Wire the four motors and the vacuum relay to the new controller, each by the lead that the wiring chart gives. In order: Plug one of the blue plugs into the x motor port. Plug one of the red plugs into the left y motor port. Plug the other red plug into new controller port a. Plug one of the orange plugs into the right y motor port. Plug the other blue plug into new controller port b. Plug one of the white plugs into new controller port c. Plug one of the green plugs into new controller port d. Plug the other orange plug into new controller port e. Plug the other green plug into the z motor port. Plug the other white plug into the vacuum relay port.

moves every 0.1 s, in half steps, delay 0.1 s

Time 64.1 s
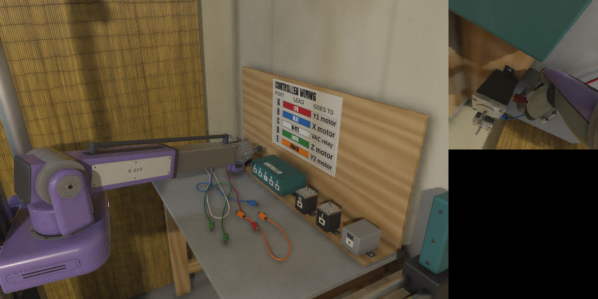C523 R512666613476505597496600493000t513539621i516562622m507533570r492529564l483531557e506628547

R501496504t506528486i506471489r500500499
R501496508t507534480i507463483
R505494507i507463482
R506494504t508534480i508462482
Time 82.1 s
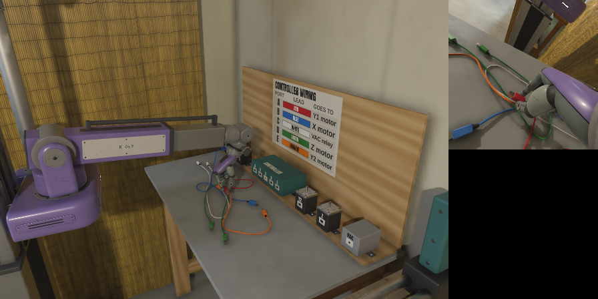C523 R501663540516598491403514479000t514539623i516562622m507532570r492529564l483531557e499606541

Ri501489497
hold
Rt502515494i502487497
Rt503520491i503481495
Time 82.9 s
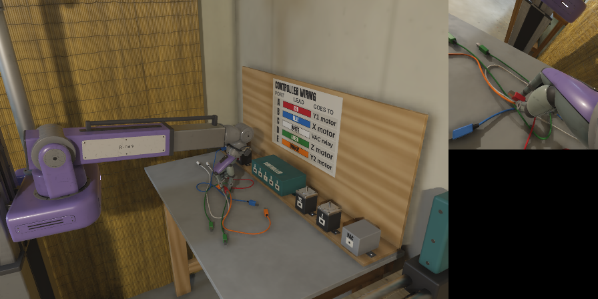C523 R502663539516598491403514480000t515540623i516563622m507533570r492529564l483531557e499606541

R499496498500502500500
R499490504496516495500
R501484510494534489500
R501480516493552486500
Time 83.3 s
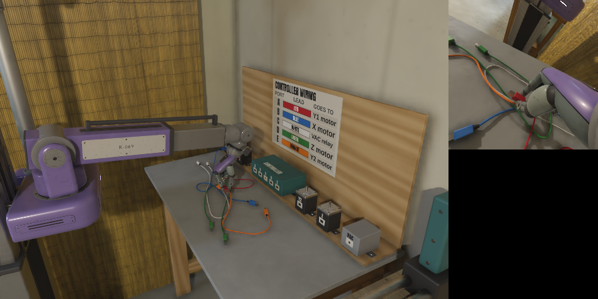C523 R502662540517598489403515484000t515540623i516563622m507533570r492529564l483531557e499606541

R501480516494564483500
R500482517499568479500
R500482517504568475500
R501484515508566474500
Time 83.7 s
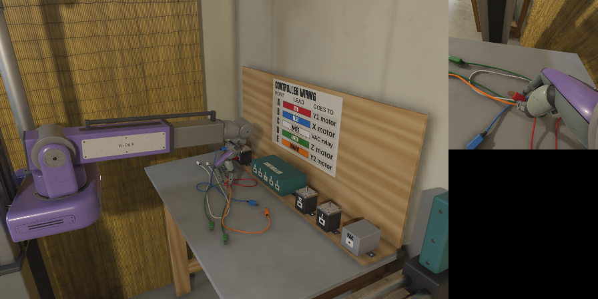C523 R503658544523594475410530531000t514540623i516563622m507533570r492529564l483531557e496600538

R502486512513566476500
R502488512515568482500
R503488514515570488500
R505488513513570495500
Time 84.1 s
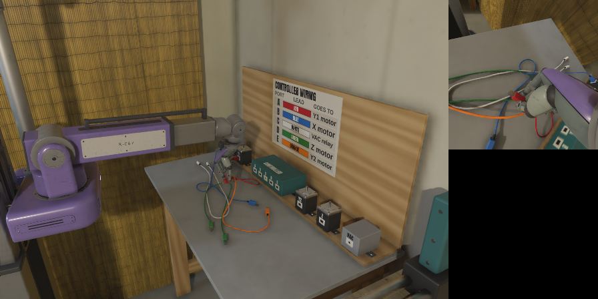C523 R504656547524593471436537568000t514540623i516563622m507533570r492529564l483531557e490597533

R505490513512570504500
R507492514511568513500
R507494514508568523500
R509496514506564530500
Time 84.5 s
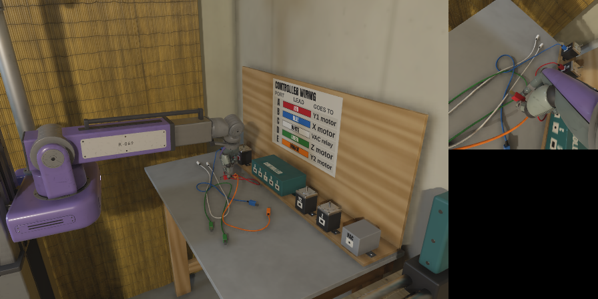C523 R504654550505595470478530593000t514540623i516563622m507533570r492529564l483531557e489596528

R511498513502562535500
R510500511499558540500
R510502511496556544500
R510502511495554546500
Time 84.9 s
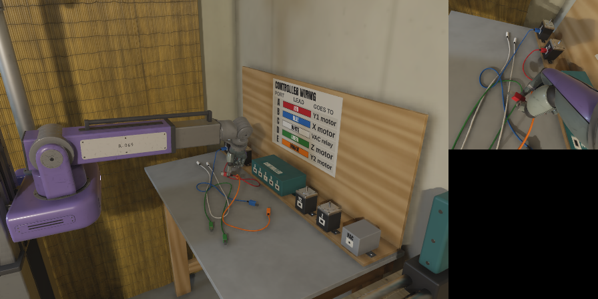C523 R505654554469592477515529595000t514540622i516563622m507533570r492529564l483531557e497598527

R510504511493554547500
R508504510492556545500
R506502513490558544500
R504502511491558541500
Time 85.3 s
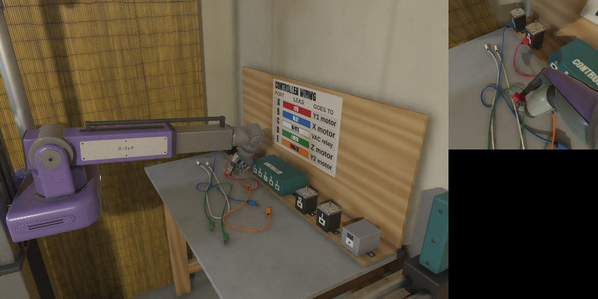C523 R506655557433574493539543581000t514540622i516563622m507533570r492529564l483531557e507604526

R504504511490558539500
R503504509492560539500
R501504510492562539500
R501504508490560539500
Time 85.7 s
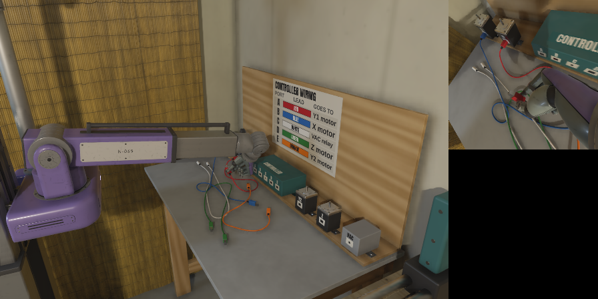C523 R507655561417551522553562557000t514540622i516563622m507533570r492529564l483531557e510609522

R503506508490558539500
R503506509491558541500
R501508510492558543500
R501510510492556543500
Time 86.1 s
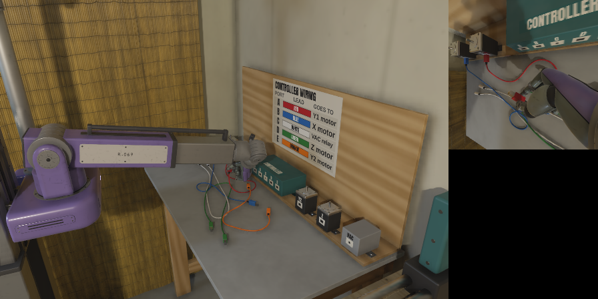C523 R507656564422530555551582528000t514540622i516563622m507533570r492529564l483531557e507614518

R505512507492554545500
R506514506493554547500
R508514506493552547500
R510514505494546544500
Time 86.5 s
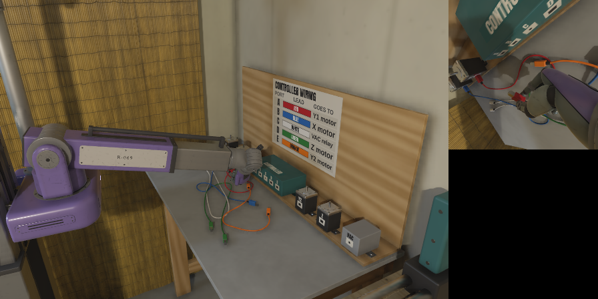C523 R509658567443510582527596506000t514540622i516563622m507533570r492529564l483531557e503620515

R513516506496540537500
R515514506497524522500
R515512506499508509500
R510508503
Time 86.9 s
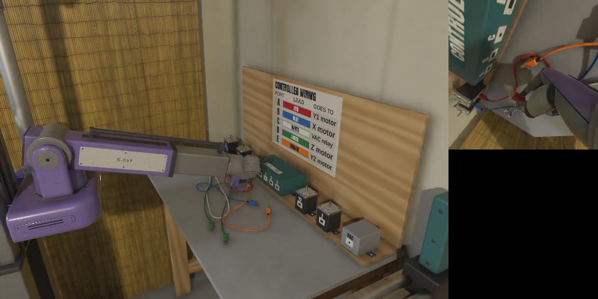C523 R512661570466502594502600499000t514540622i516563622m507533570r492529564l483531557e502624514

hold
R497498499
hold
hold
hold
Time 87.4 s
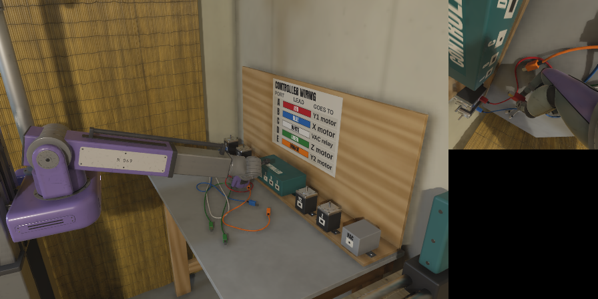C523 R513662570467501594501600499000t514540622i516563622m507533570r492529564l483531557e504626515

R525506510501500504500
R550514523503500508500
R559516524503500508500
R551512518502502506500
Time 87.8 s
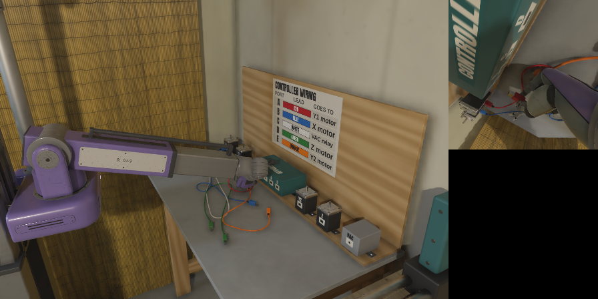C523 R520664574466499594497600500000t514540622i516563622m507533570r492529564l483531557e510628517

R536510513
R524508509
R520506508t503520491i503482495
R518506509t503519492i503483496
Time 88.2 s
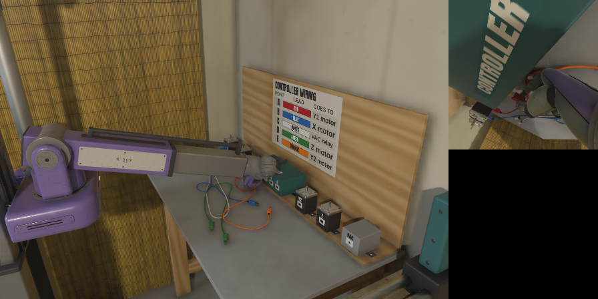C523 R527664576468501595496600498000t514540623i516563622m507532570r492529564l483531557e518629520

hold
Ri503484496
Rt504518493i502485496
R506504506t504517493i502486496
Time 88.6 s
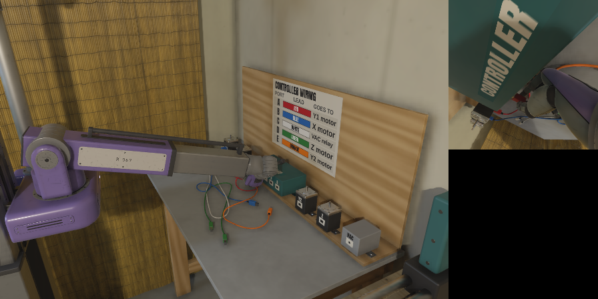C523 R528664576468501595496600498000t512540623i516563622m507532570r492529564l483531557e520629521

Rt504516494i502487497
hold
Rt505515494i502488497
R501504504
